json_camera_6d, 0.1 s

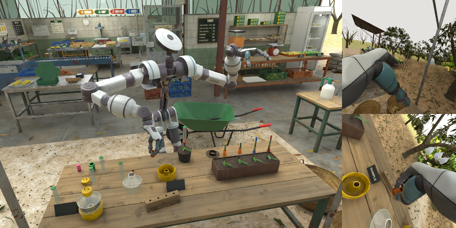R -117 241 1362, -20 97 15, 70 25 -67, 11, tips 21 41 153, 34 74 154, 9 72 155. L 653 -393 1601, 27 83 -49, -89 41 20, 119, tips 21 14 152, 30 -130 154, 6 -130 154. Base. Camera 1041, -2 -91 -42
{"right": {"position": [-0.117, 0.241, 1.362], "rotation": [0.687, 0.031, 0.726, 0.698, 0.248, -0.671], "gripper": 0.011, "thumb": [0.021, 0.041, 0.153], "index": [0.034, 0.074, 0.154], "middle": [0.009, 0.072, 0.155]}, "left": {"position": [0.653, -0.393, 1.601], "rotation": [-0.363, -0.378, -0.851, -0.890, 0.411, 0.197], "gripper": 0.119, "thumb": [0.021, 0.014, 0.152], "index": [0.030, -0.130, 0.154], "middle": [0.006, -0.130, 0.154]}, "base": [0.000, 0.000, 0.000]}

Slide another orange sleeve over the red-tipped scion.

{"right": {"position": [-0.063, 0.224, 1.364], "rotation": [0.649, 0.016, 0.761, 0.738, 0.233, -0.634], "gripper": 0.000, "thumb": [0.022, 0.049, 0.151], "index": [0.033, 0.070, 0.153], "middle": [0.009, 0.068, 0.153]}, "left": {"position": [0.653, -0.393, 1.601], "rotation": [-0.364, -0.379, -0.851, -0.890, 0.410, 0.198], "gripper": 0.119, "thumb": [0.021, 0.013, 0.152], "index": [0.030, -0.130, 0.154], "middle": [0.006, -0.130, 0.154]}, "base": [0.000, 0.000, 0.000]}
